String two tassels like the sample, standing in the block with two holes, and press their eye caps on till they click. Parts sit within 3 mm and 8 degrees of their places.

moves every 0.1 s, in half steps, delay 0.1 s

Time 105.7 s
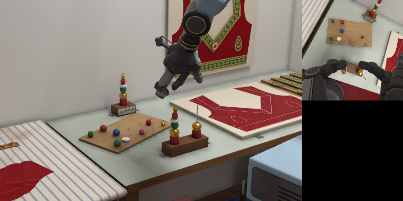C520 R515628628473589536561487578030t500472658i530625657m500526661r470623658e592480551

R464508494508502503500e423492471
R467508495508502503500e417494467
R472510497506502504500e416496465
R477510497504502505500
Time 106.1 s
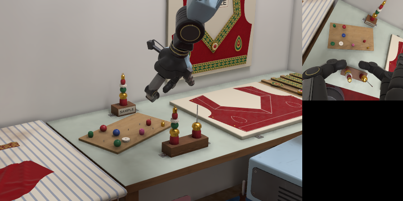C520 R508630627472587541563485576030t500472658i530625657m500526661r470623658e577479545

R479510496503502503500
R479510496505502502500
R479510498505504502500
R477510497505502502500e419512457
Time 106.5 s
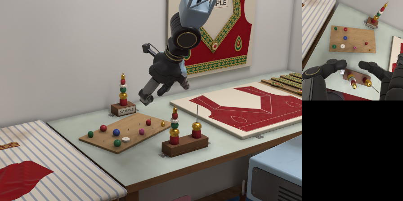C520 R503633626470585544565484575030t500472658i530625657m500526661r470623658e557480536

R479508498505502502500e432514467
R482510499505502502500e440516470
R477512497505504502500e439518471
R467522495508504503500e423530466
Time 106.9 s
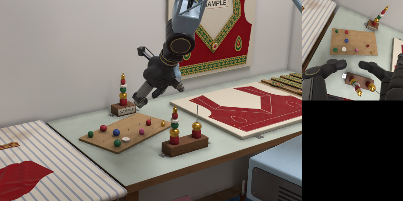C520 R499635626469583546566483574030t500472658i530625657m500526661r470623658e547483532

R461530496509504505500e410540461
R455536494510504507500e409548460
R451540494512506508500e413554462
R446552492515506509500e406570461
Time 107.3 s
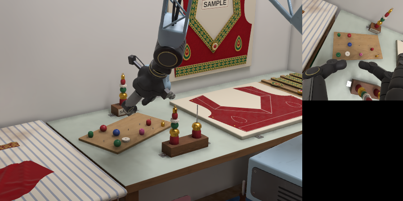C520 R490641625467579552568482571030t500472658i530625657m500526661r470623658e532490525

R437566491515506509500e399586460
R439578490515506509500e402596463
R448580493514506507500
R467568495509504505500
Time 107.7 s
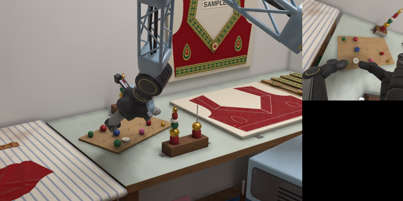C520 R478654623465571561572480566030t500472658i530625657m500526661r470623658e513506519

R480550496503502503500
R495528498
R499514498
hold
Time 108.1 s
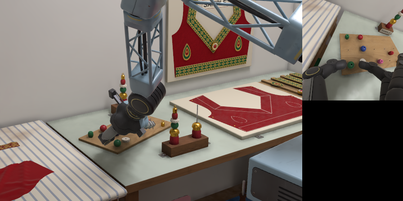C520 R474663623465569563574479564030t500472658i530625657m500526661r470623658e504518516

hold
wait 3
R501514506
R500526511
R500534509
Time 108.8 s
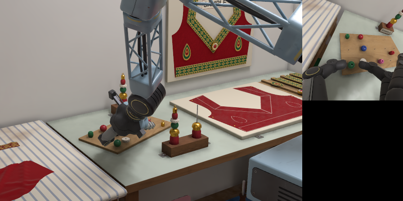C520 R474665623465569563574479564030t500472658i530625657m500526661r470623658e504520517

R500528504
R502516499
R500504500
R500500500
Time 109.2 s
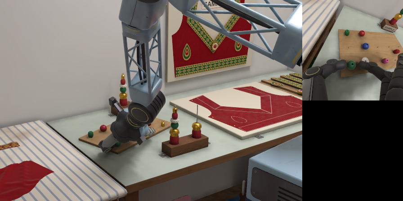C520 R474670624465569563574479564030t500472658i530625657m500526661r470623658e502525519

Rt500502500m500498500
Rt500505500m500494500
hold
Rt500504500m500494500
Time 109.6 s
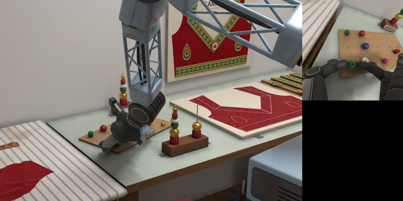C520 R474670624465569563574479564025t500474658i530625657m500523661r470623658e502525519

Rt500503500m500494500
Rt500498500m500494500
Rt500499499m500498499r500501499
Rt500502497i500496504m500495496r500499501
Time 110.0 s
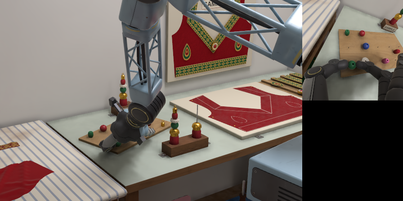C520 R474670624465569563574479564019t500476659i530625657m500518661r470623658e502525519

Rt500506497i500493506m500493495r500495504
Rt500507497i500493506m500492496r500491507
Rt500507497i500492506m500491496r500491507
R500494500i500492506m500491497r500492506e496500491
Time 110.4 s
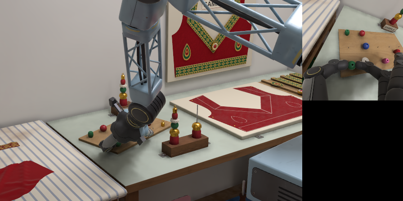C520 R474670624465569563574479564016t500477657i530619662m500517659r470617664e502525519

R500488500t500507497i500492506r500492505e498494490
R500480500i500492505r500492505e504484494
R503470501i500492505m500490496r500492505
R507460501i500492505r500492505
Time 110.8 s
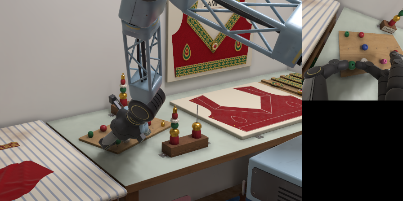C520 R474666625465569563574479564016t500478657i530608670m500517660r470606671e503522517

R516450502i500492505r500492504
R536438506
R558430511
R573430515i500498501r500496502e555428515
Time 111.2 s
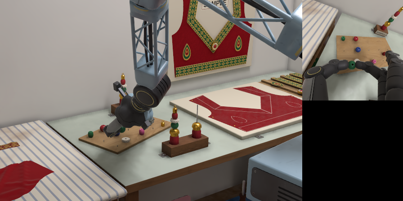C520 R479656625465569563574479564015t500477657i530601674m500516660r470599675e508513518

R579434515
R584442515
R586446516
R589452517e564448521
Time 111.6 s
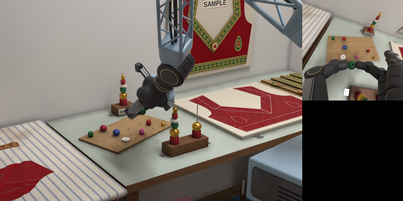C520 R496643628465569563574479564015t500477657i530599675m500516660r470595676e520499521

R591458516e562454520
R595464516e563460524
R599472519e563466529
R594484519i500499500m500490495
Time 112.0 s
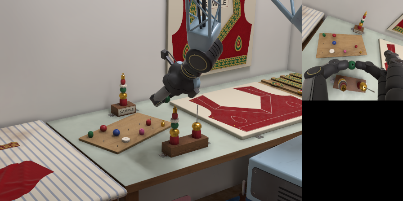C520 R519634632465569563574479564015t500477657i530599675m500516660r470595676e537488528

R586494516
R567504512
R545508508i500497501
R524508505
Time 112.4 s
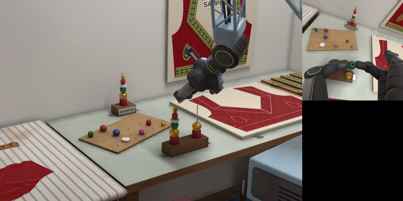C520 R532633635465569563574479564015t500477657i530598675m500516660r470595676e544486533

R512504503
hold
hold
hold
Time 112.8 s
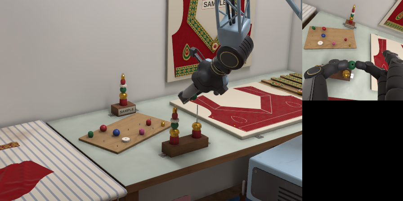C520 R535634635465569563574479564015t500477657i530596676m500516660r470595676e545486535

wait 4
R501500497
R504500494
R507500492e493500494
R509500491e493500494
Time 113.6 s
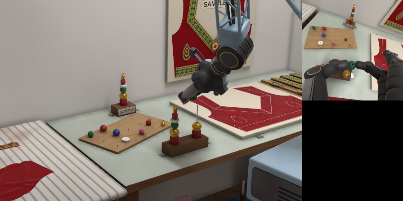C520 R535634635465569563574479564015t500477657i530596676m500516660r470595676e545486534

R507500490e498498496
R507500490
R507500492
R507502492
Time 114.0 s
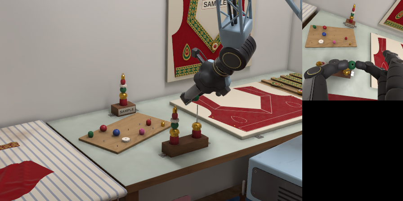C520 R536634633465569563574479564015t500477657i530596676m500516660r470595676e545486534

R507504492
R506506493
R504508494
R501508497
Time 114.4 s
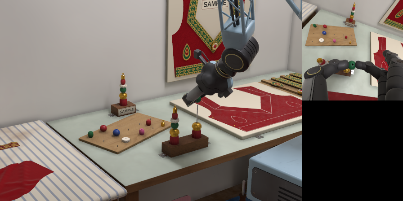C520 R538635631465569563574479564015t500477657i530596676m500516660r470595676e545486534

R500506500
R500506500
R500506500
R500508500
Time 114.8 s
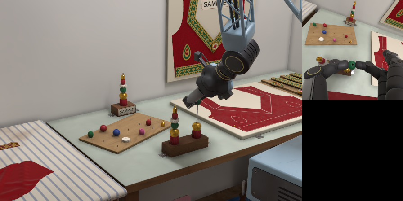C520 R538637631465569563574479564015t500477657i530596676m500516660r470595676e544487535

R500508500
hold
hold
hold
